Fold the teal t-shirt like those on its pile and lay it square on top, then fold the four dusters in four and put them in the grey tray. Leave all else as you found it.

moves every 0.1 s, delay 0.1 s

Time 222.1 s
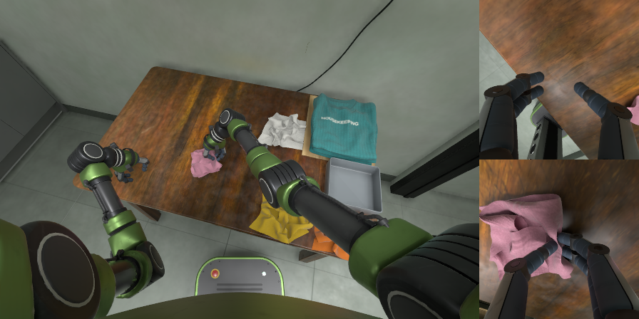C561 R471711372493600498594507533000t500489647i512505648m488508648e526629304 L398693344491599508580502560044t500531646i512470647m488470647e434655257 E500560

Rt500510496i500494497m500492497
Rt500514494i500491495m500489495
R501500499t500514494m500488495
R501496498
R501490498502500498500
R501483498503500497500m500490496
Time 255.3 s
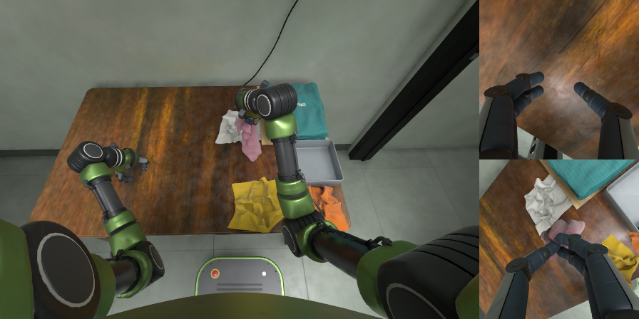C560 R502643371501593538585519450000t500492646i512504647m488503647e539648278 L395692343491599508580502560044t500531646i512470647m488470647e432654257 E500560

R478535496497493499500
R475534496497492499500
R472533497497491499500
R471532497497491498500
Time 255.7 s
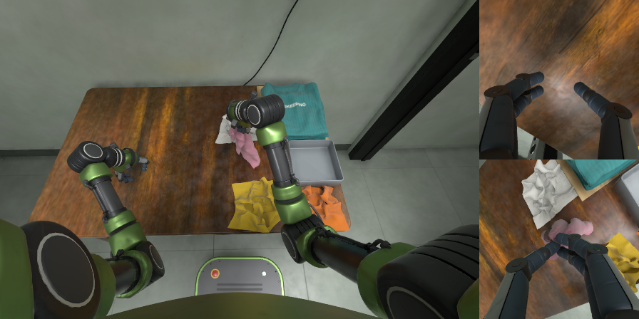C560 R495654370500594535588516456000t500492646i512504647m488503647e539649275 L395692344491599508580502560044t500531646i512470647m488470647e432654257 E500560

R470532497497491498500
R469531497497490498500
R469531496497490499500
R470531496498490499500
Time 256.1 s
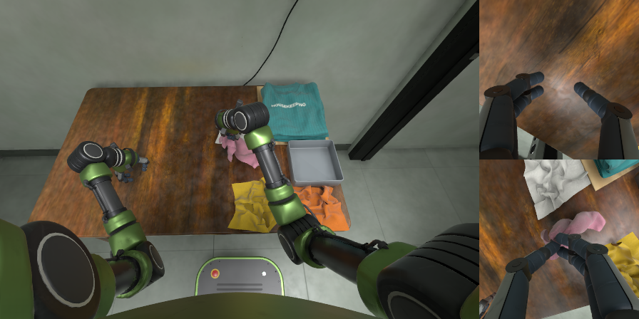C560 R484665369499595531593512466000t500493645i512504647m488503647e536649275 L395692343491599508580502560044t500531646i512470647m488470647e432654257 E500560

R471532496498490499500
R471532496498490498500
R471532497498490498500
R471532497498490498500
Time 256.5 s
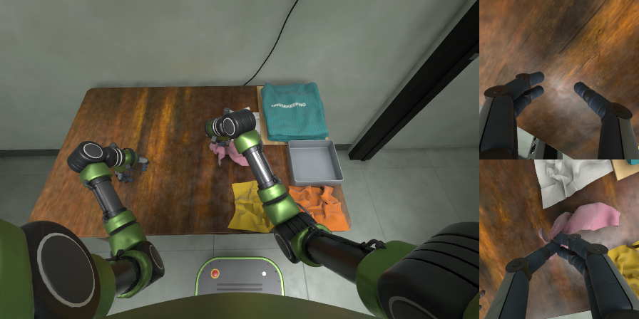C560 R476674369498596529596510475000t500493645i512504647m488503647e535649275 L395692343491599508580502560044t500531646i512470647m488470647e432654257 E500560

R471531497498489499500
R471531496499489499500
R470530496499489498500
R469529496499490498500
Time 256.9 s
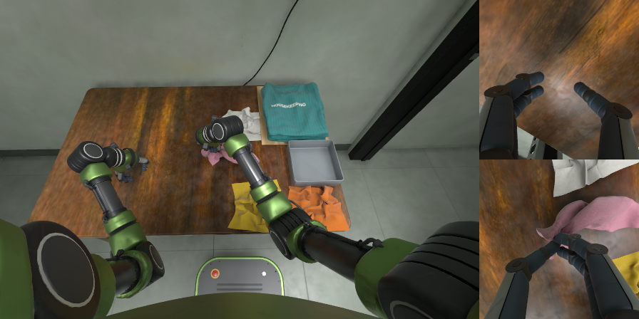C560 R465686368496596526599507487000t500493645i512504647m488503647e530646278 L395692343491599508580502560044t500531646i512470647m488470647e432654257 E500560

R468528496499490498500
R467527496499491498500
R466525496500491498500
R465524496500491498500
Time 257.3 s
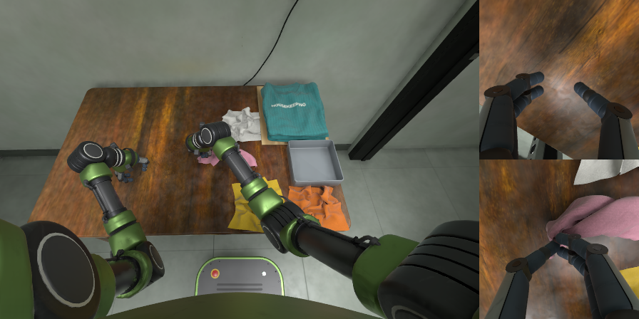C560 R456694367497597525600505496000t500493645i512504647m488503647e526644281 L395692343491599508580502560044t500531646i512470647m488470647e432654257 E500560

R466522496501492498500
R468519496500493498500
R471516497500494498500
R474513497500494499500
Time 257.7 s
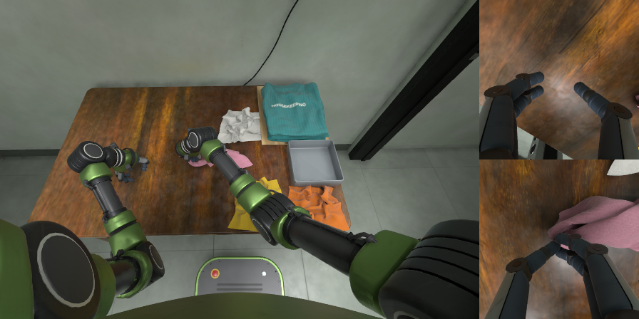C560 R444702366497597524600501506000t500493645i512504647m488500646e517638286 L395692343491599508580502560044t500531646i512470647m488470647e433654257 E500560

R479511498501495499500
R483508497
R489504498
R495502498500499500500
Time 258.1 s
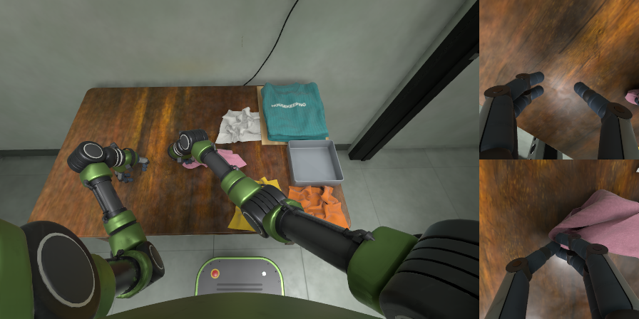C560 R438705365497597525600500510000t500493645i512504647m488500646e513634289 L396692343491599508580502560044t500531646i512470647m488470647e433654257 E500560

hold
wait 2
R500499499i500492496m500494497
Rt500503497i500499498m500502499
R499498499t500489500i500513500m500516501
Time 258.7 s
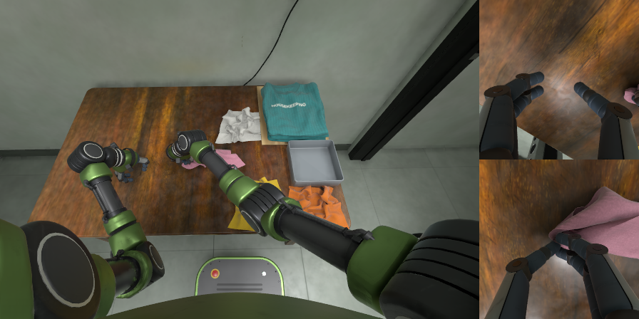C560 R437705365497597525599500511000t500493645i512504647m488500646e512634289 L396692343491599508580502560044t500531646i512470647m488470647e433654257 E500560

R498498499t500480501i500518500m500524501
R498497499t500478501i500523500
R499496499i500516500m500516500
R500492499i500509500
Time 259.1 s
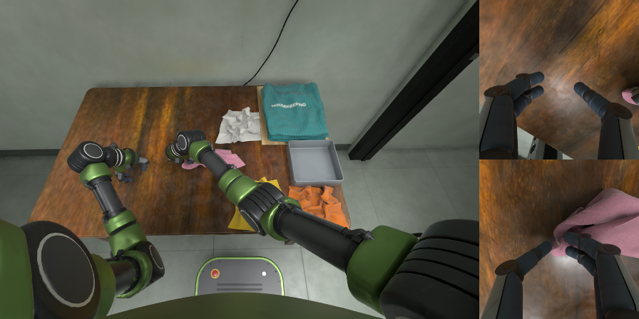C560 R436705365497597525599500511030t500475646i512522646m488522647e512633290 L396692343491599508580502560044t500531646i512470647m488470647e433654257 E500560

R501488499t500498500
R502481499
R504476499
R507472500
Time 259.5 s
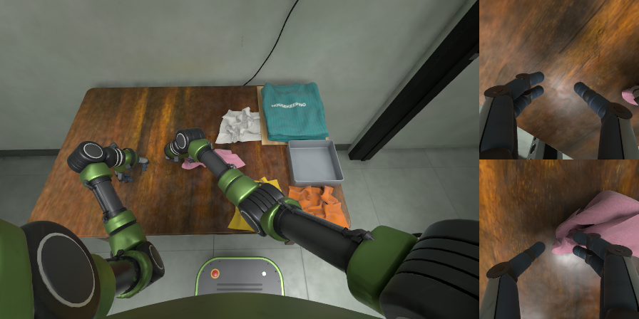C560 R436702365497597525599500511040t500471645i512528646m488527647e512634289 L396692343491599508580502560044t500531646i512470647m488470647e433654257 E500560

R512472502500501500500
R523473506499504500500
R535476510498507500500
R547478514496509500500
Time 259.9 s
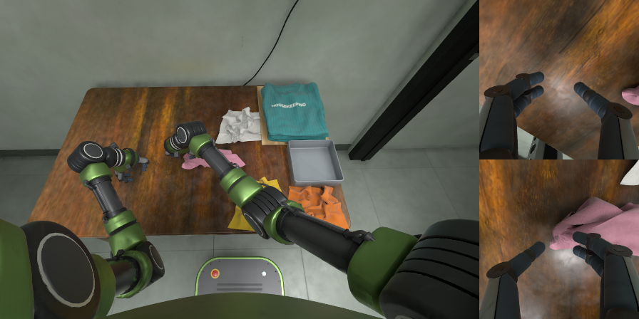C560 R440693366497597524600501509040t500471645i512528646m488528647e516637288 L396692343491599508580502560044t500531646i512470647m488470647e433654257 E500560

R555480516496510499500
R558483516496509499500
R557486514496507499500
R555490513497505500500
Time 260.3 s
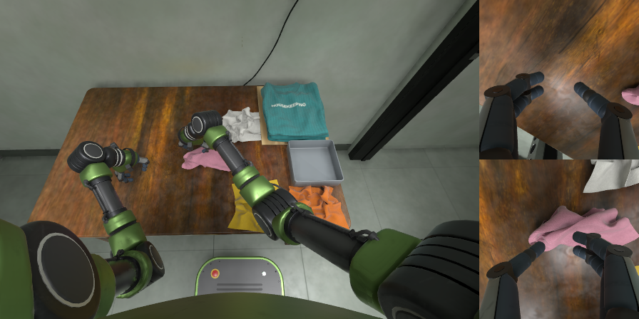C560 R457687371500598520600500499040t500471645i512528646m488528647e523640288 L396692343491599508580502560044t500531646i512470647m488470647e433654257 E500560

R554492511497504500500
R551494510497504500500
R547495508
R539496507498502500500
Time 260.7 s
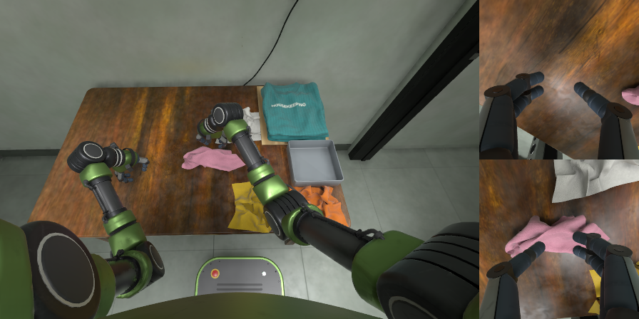C560 R473685375501599517600500494040t500471645i512528646m488528647e530642288 L395692343491599508580502560044t500531646i512470647m488470647e432654257 E500560

R531497505498501500500
R521498503
hold
hold
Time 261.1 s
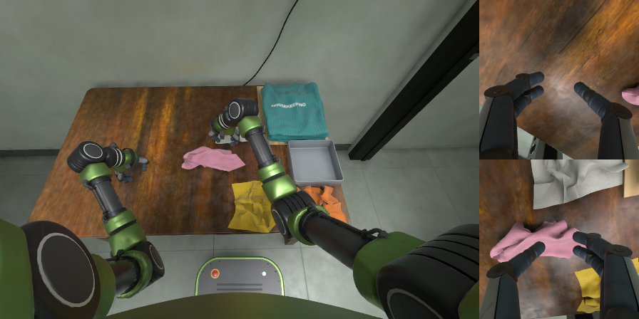C560 R483684377501599515600500493040t500471645i512528646m488528647e533642288 L395692343491599508580502560044t500531646i512470647m488470647e432654257 E500560

hold
hold
R502502497499498500500
R503505494499495500500
R506510491498491500500
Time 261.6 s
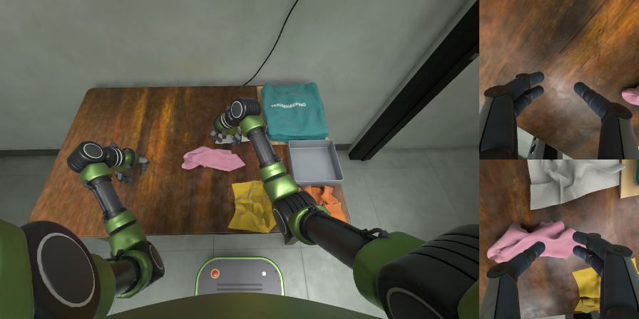C560 R483684377501599514600500494040t500471645i512528646m488528647e533642288 L395692343491599508580502560044t500531646i512470647m488470647e432654257 E500560

R508513488497488500500
R509515487496486499500
R509516486495485499500
R509516485495484499500
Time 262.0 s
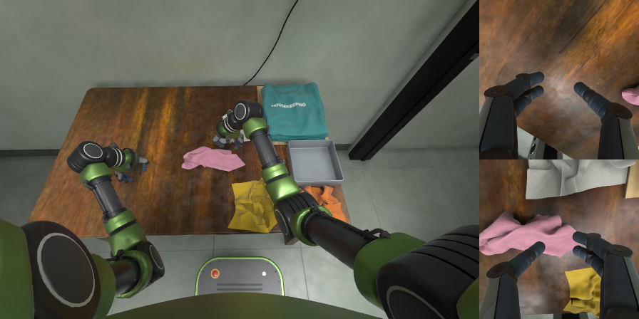C560 R485688373500599511600500506040t500471645i512528646m488528647e534643288 L395692343491599508580502560044t500531646i512470647m488470647e432654257 E500560

R509516485495484499500
R509516485496484499500
R509516485496484498500
R510516485496485498500
